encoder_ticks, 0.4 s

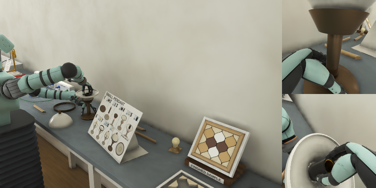R joints 105 67 -103 109 -125 53 -132, 536 -177 177, 0 -1 -100, 97 26 -1, 41, tips 13 13 105, 18 66 105, 3 67 105. L joints 60 1 -43 44 100 -41 10, 538 -179 27, -32 -70 -64, -87 49 -9, 81, tips 15 10 103, 18 -89 104, 4 -89 105. Torso joints 283. Base. Camera -429 -1727 845, 65 67 -35, 72 -70 0
3242,2810,875,3286,626,2651,544,41,13,13,105,18,66,105,3,67,105,2726,2058,1557,2547,3189,1581,2159,81,15,10,103,18,-89,104,4,-89,105,283,0,0,2048

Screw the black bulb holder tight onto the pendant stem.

3220,2834,886,3248,807,2532,275,41,13,12,105,18,67,105,3,67,105,2725,2053,1558,2535,3193,1576,2151,81,10,11,101,18,-89,105,0,-83,107,283,0,0,2048
